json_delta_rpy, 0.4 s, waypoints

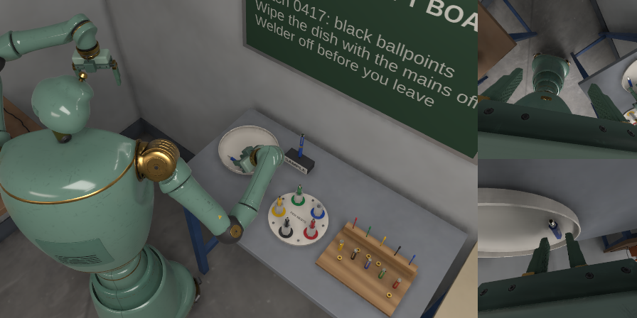R 306 -464 888, 48 52 -70, -73 68 0, 28. L 412 -1 1201, 0 0 -100, 0 -100 0, 110. Base. Camera -676 -495 2166, 61 2 -79, 0 -100 -3

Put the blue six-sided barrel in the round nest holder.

{"right": {"position": {"x": 0.6, "y": 0.6, "z": -16.8}, "rotation": {"roll": -0.4, "pitch": 0.3, "yaw": -0.2}}, "left": {"position": {"x": 0.0, "y": 0.0, "z": -0.1}}, "base": {"forward": 0.2, "left": 0.0, "turn_left": 0.0}}
